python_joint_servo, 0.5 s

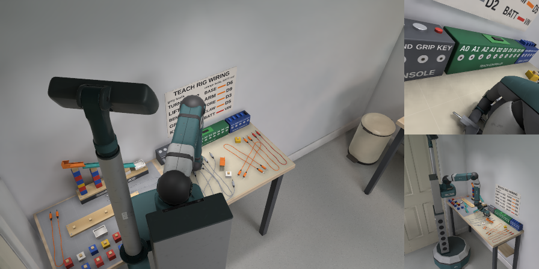R joints 29 75 108 -42 23, 500 -209 -1, 18 17 -97, 69 -72 0, 0, tips 17 35 105, 19 56 107, 6 44 63. Torso joints 796. Base. Camera -613 160 1449, 66 -24 -71, -34 -94 1
arm.servo_j([0.499, 1.304, 1.886, -0.737, 0.393])
arm.gripper.move(0.000)
arm.move_thumb(0.017, 0.035, 0.105)
arm.move_index(0.019, 0.056, 0.107)
arm.move_middle(0.006, 0.044, 0.063)
torso.move(0.796)
base.move(0.000, 0.000, 0.000)

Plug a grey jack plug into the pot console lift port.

arm.servo_j([0.467, 1.068, 2.040, -0.556, 0.560])
arm.move_thumb(0.019, 0.042, 0.102)
arm.move_index(0.021, 0.049, 0.103)
arm.move_middle(0.006, 0.044, 0.062)
